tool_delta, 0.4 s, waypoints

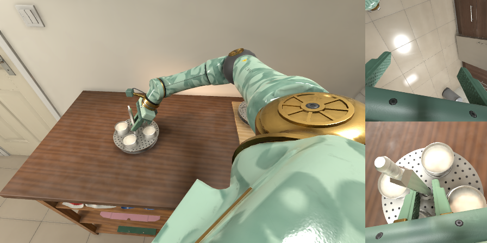R -204 524 485, -59 79 -18, -29 0 96, 21. L -373 282 -64, -13 86 -50, -56 -48 -68, 110. Base. Head -53 46. Camera 610, 0 72 70, 100 0 0

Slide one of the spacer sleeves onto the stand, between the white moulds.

R500499501500500500515 L500500500 B500500500
